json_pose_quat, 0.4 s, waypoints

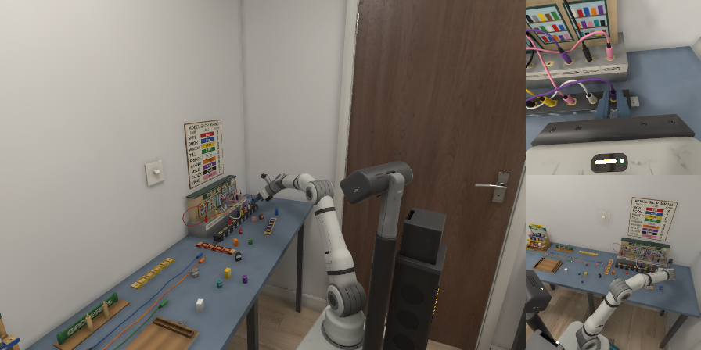R 720 -266 59, 75 21 -62, 26 -97 -1, 11. Base. Camera -205 836 622, 59 -76 -27, -79 -61 -1
{"arm": {"position": [0.720, -0.266, 0.059], "rotation": [0.060, -0.894, -0.116, -0.429], "gripper": 0.011}, "base": [0.000, 0.000, 0.000]}

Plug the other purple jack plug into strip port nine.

{"arm": {"position": [0.721, -0.266, 0.044], "rotation": [0.058, -0.899, -0.117, -0.419], "gripper": 0.000}}
